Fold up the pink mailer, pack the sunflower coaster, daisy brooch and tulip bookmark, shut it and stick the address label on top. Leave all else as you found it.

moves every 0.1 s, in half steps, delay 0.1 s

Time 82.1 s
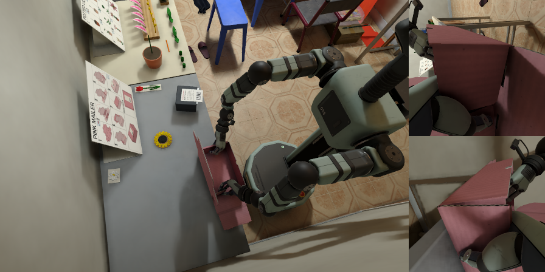C566 R522786358449584482524494403005t515530605i518546604m504548603r490549602e561684400 L533785304436574479527496404000t512470605i515457606m503458604r490460602e585684299

R501512502 L539432500515486489500i499497500m500498500r500498500
R503512503500500500500 L542428496522482486500t500502499i498491501m500495500r500495500
Rt502520492 L534442493527482486500t500507499i500485499m500491501r500490500
L525456493529482487500t501511500i501483500m500488502r500486500
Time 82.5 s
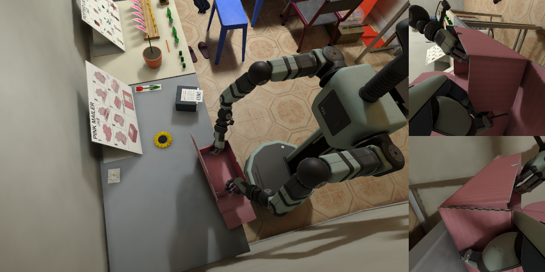C566 R522787358453586482525493403005t514530604i518546604m504548603r490549602e561685400 L540773305445582483537506407005t512472604i514456606m503454604r490455602e587672297

L523466492529482487500t501512501i503486499m500488501r500486500
L519474489527478488500t501511501i503487500m500487501r500486500
L520482487525476487500t500511500i502489500m500487500r500488500
L519488485523476488500t500511500i501489500m500487500r500487500
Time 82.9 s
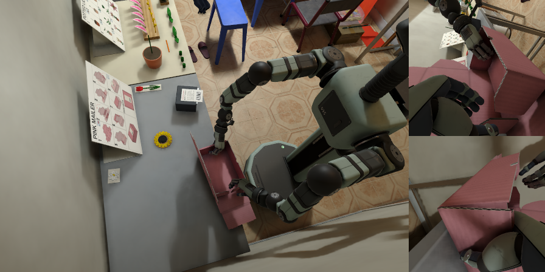C566 R522787358453586482524494403005t514530604i518546604m504548603r490549602e561685400 L545766303453588492550519415031t513484605i516439606m503441605r490440602e590666291

L519490485522474486500t500512500i500489500m500488500r500488500
L517492484520474487500t500512500i500489500m500488500r500488500
Rt504520492i499490496 L519496483520474487500t500512500i500489500m500488500r500488500
L519500483520472487500t500512499i500490500m500489500r500489500
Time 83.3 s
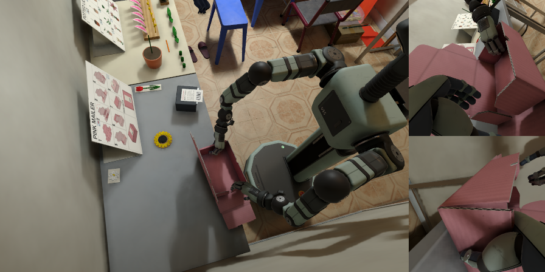C566 R522787358453586482524494403005t514530604i518546604m504548603r490549602e561685400 L550764300464593500569527432063t512499605i517424606m503424605r490423602e593663286

L519500483518472486500t500507500i500492500
L516500482518472486500t500502500m500496500
L518502481518472486500
L518504481518472486500
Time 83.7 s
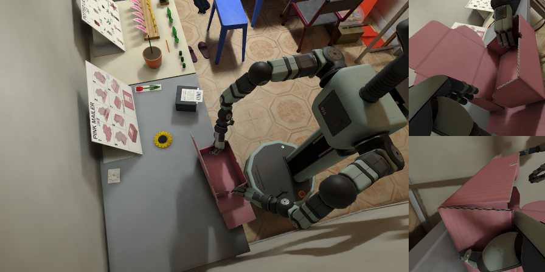C566 R522787358453586482524494403005t514530604i517546604m504548603r490549602e561685400 L554765296473596507584527453080t512508604i517415606m503415605r490415602e596662282

L518504481518472486500
L518504481518470486500
L516504482517470488500
L516508482517470488500
